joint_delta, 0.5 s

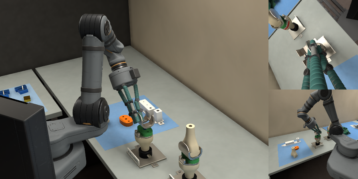R joints 38 -54 16 122 -52 90 127, 368 -171 185, -34 -54 -77, -84 54 0, 14. Torso joints 739. Base. Camera -870 -928 1081, 75 46 -47, 50 -86 -5

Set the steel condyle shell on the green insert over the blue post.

R507491528516517446543493 B500500500
